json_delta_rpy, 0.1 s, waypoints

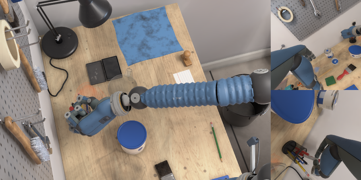R 1113 -508 169, 61 -71 -34, 67 70 -25, 0, tips 31 55 176, 33 90 179, 11 72 101, -19 69 90. L 773 11 383, 0 0 -100, -100 0 0, 154, tips 26 17 196, 37 -167 199, 7 -168 200, -22 -169 194. Camera 977 220 1713, -7 -43 -90, -97 25 -4

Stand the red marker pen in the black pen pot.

{"right": {"position": {"x": 1.1, "y": -0.1, "z": -24.0}, "rotation": {"roll": 0.0, "pitch": -0.1, "yaw": 0.3}, "thumb": {"thumb_x": 1.5, "thumb_y": 7.5, "thumb_z": -2.5}, "index": {"index_x": 1.0, "index_y": -7.5, "index_z": -3.5}, "middle": {"middle_x": 0.0, "middle_y": -0.2, "middle_z": 0.0}, "ring": {"ring_x": 0.5, "ring_y": -0.4, "ring_z": 0.2}}, "left": {"position": {"x": -0.1, "y": 0.0, "z": -0.1}, "rotation": {"roll": -0.1, "pitch": 0.0, "yaw": 0.0}}}
